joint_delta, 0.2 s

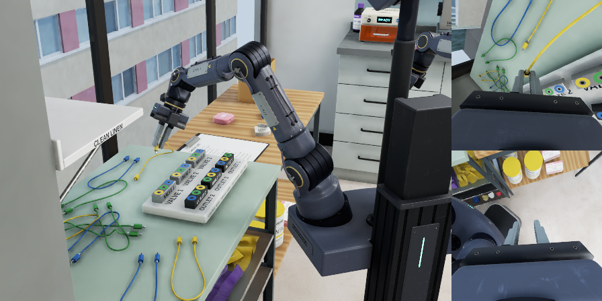R joints -22 -18 -15 113 -11 70 -38, 332 -238 211, 26 26 -93, 71 -71 0, 30. L joints 21 19 -12 82 -46 70 -8, 380 587 125, -19 46 -87, 9 -87 -48, 12. Torso joints 412. Base. Camera -1197 779 788, 89 -23 -40, -26 -97 -1

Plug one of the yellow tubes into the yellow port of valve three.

L480419498596494407636488 B500500500
